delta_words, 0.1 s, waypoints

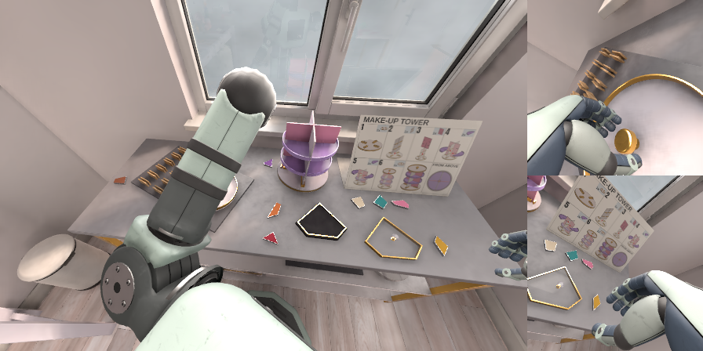R 430 344 85, 0 100 1, 56 -1 83, 29, tips 13 19 104, 18 60 105, 3 61 105, -10 62 103. L -211 566 430, 0 100 -1, 81 0 -58, 44, tips 13 -11 104, 18 -68 105, 3 -68 105, -10 -68 102. Base. Head 34 50. Camera 621, 0 77 64, 100 0 0

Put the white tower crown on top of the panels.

R left 1 down 1 tipaway 0 open 1t500500500i500500500m500500500r500500500 L down 8 tipaway 0 open 1t500499500i500500500m500501500r500501500 B500500500 E499500
